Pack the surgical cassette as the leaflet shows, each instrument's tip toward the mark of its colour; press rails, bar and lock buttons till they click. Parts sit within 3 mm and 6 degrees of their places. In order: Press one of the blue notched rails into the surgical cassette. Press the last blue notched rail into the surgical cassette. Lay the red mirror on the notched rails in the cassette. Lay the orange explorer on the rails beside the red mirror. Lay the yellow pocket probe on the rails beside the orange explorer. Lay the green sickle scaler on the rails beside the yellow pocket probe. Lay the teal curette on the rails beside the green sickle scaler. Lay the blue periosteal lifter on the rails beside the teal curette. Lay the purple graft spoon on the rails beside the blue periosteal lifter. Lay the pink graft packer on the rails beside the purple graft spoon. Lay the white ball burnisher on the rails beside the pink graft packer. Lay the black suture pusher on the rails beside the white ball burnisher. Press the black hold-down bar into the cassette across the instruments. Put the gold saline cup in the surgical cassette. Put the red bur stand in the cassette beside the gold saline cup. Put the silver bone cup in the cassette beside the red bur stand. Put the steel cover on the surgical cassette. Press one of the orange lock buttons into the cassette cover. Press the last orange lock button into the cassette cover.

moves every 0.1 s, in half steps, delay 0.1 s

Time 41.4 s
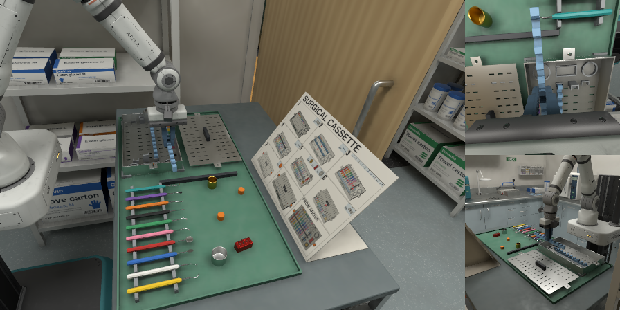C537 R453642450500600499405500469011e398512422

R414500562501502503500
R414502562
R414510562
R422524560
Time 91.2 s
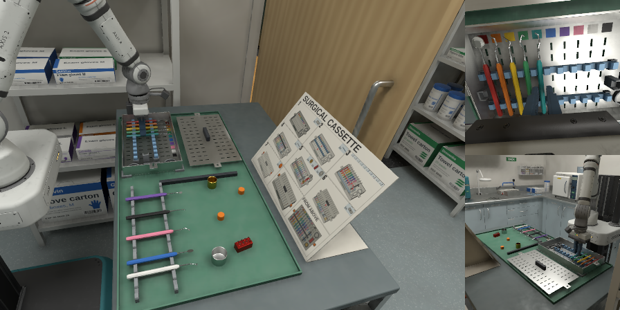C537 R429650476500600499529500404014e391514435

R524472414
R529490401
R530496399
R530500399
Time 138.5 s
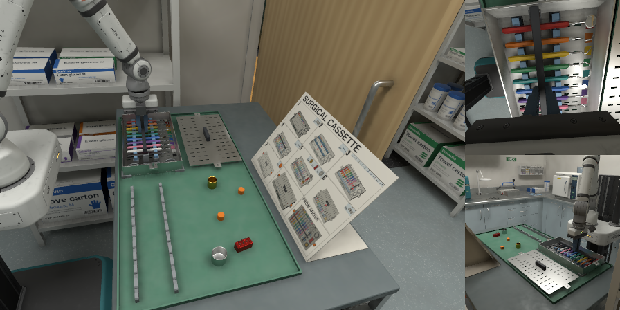C537 R430651475499600499596501529011e393515437

hold
hold
R500500500
R500502500
R500504500
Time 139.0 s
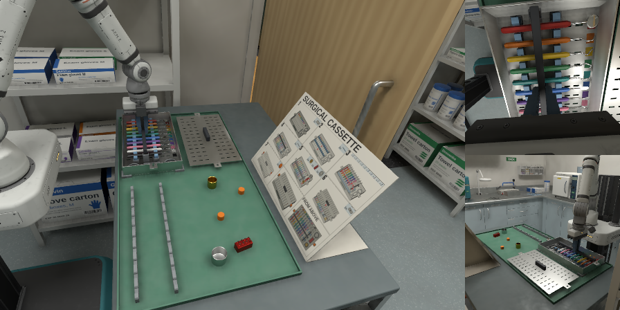C537 R430651475499600499596501529011e393516437

R500508500
R500510500
R498512499
R499510497
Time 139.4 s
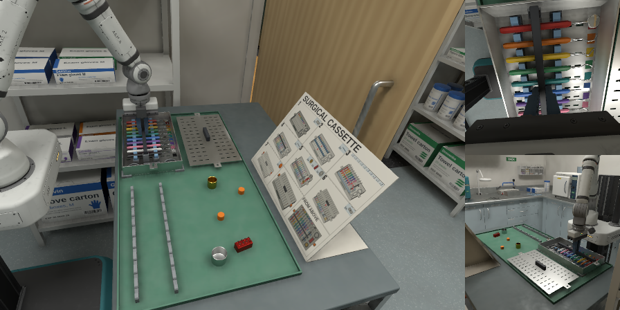C537 R430653475499600500596501529011e394516438

hold
R499500502500500500500
R500500500
hold
hold
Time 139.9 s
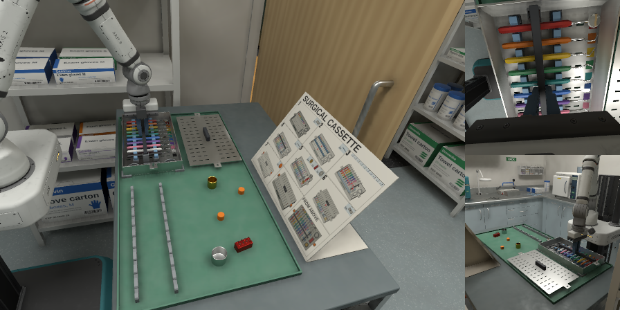C537 R430653475499600500596501529011e394517438

hold
hold
R500492500
R500484500
hold
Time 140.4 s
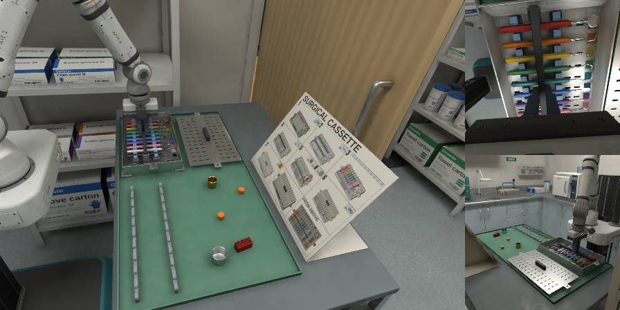C537 R430652475499600500596501529011e393516437

R498494499
hold
hold
R500500500
hold
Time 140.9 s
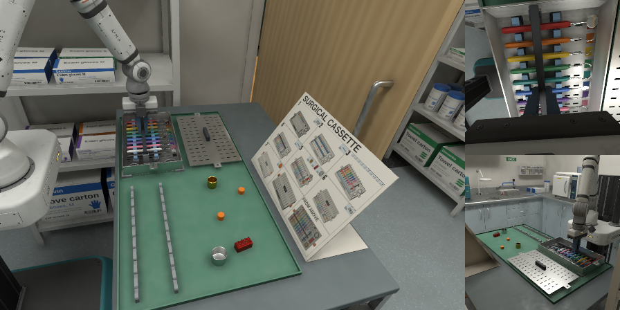C537 R430651474499600500596501529011e393515436

R500500500498498499500
R500500500496498500500
R502502501494500499500
hold
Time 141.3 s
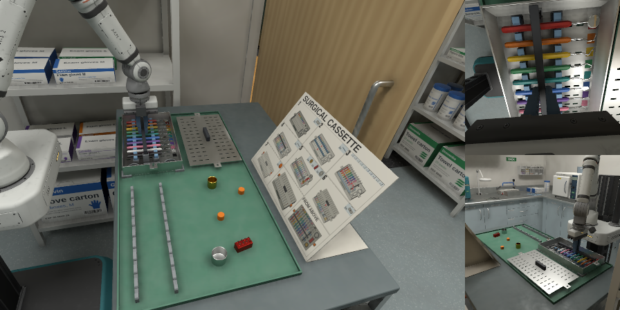C537 R430652475500600497596501529011e393516437

R500502500498500499500
R498504499
R500508500
R500510500
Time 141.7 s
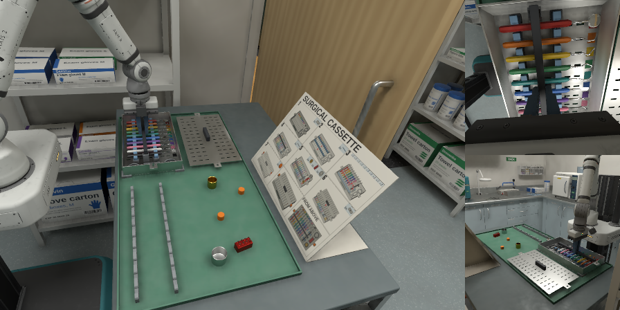C537 R430653475500600496596501529011e393516438

R501512498
R501514498
hold
R500500500500500500500
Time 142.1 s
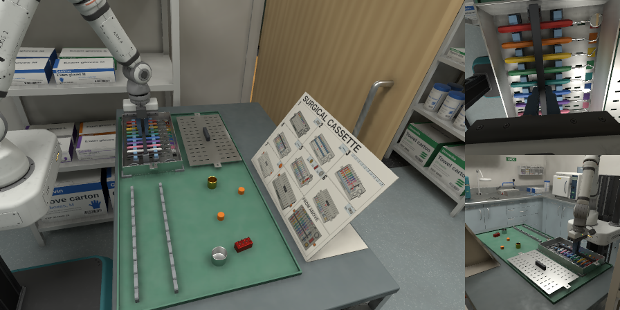C537 R430653475500600497596501529011e394517439

hold
hold
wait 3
R500494500498500499500
R500488500500500500500
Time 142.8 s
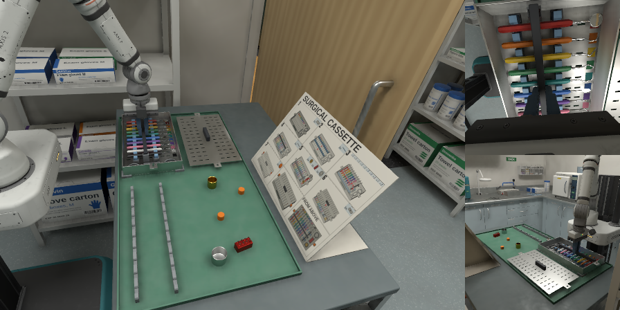C537 R430653475500600497596501529011e394517438

R500488500500500500500
hold
R501498498498500499500
hold
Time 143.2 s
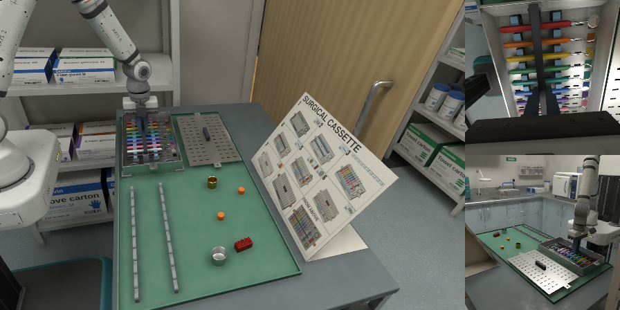C537 R430652475500600496596501529011e393516438

R500500500
hold
hold
R498500499498500499500
R499502497496500500500
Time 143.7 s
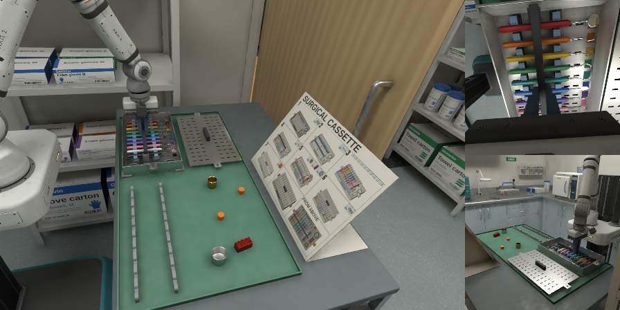C537 R430652475500600496596501529011e393516438

R501502498496500500500
hold
R500504500
R498508499
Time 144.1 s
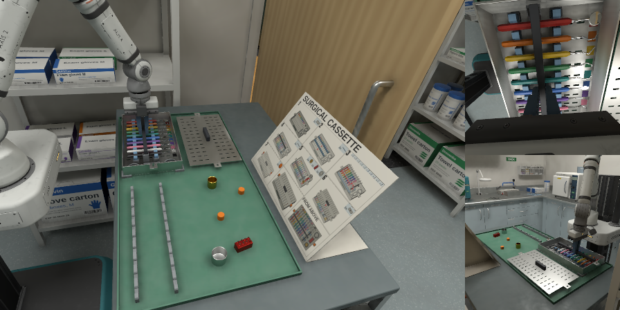C537 R430652474501600494596501529011e393517439

R498512499
R500510500
R500506500
hold
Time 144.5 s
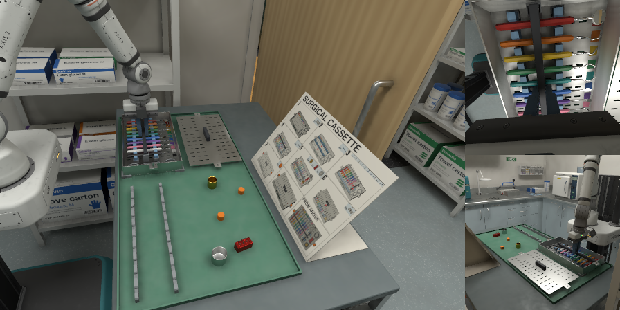C537 R430654474501600494596501529011e394518440

hold
R500510500
R500518500
R500524500
R500528500
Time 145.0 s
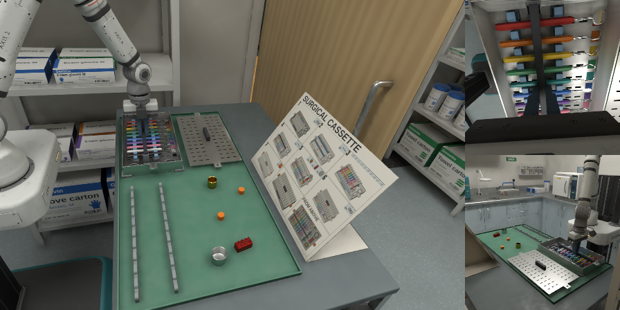C537 R430655474501600494596501529011e395518440

R500528500
hold
R500522500
R500514500
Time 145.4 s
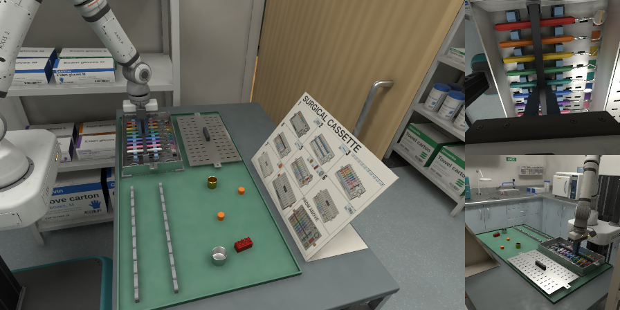C537 R430655474501600494596501529011e394518440

R500506500
R500500500
R500498500
hold
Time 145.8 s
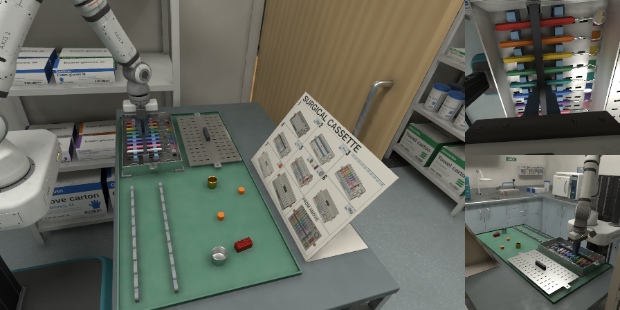C537 R430655474501600494596501529011e394518440

hold
R500498500500500500510
R500498500500500500509
hold
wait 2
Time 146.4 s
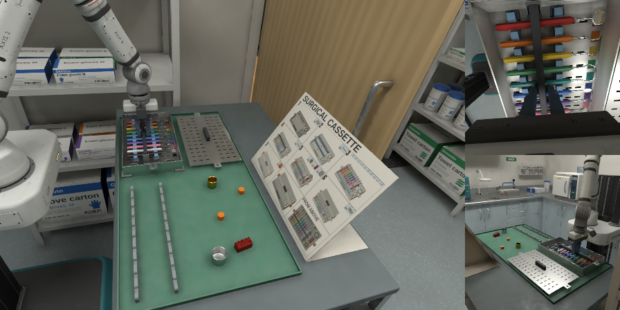C537 R430654474501600494596501529020e394518440

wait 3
R500488500
R502472501
R507450495500504500500
R519438485500510500526
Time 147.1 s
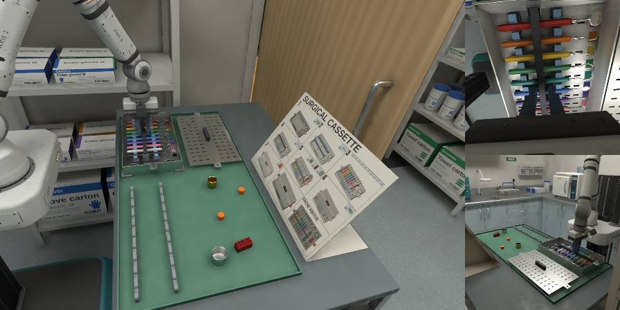C537 R430650474501600494596501529020e391515436

R544452464503522499500
R568476442503532499500
R582492433501536498500
R582498433501538498500
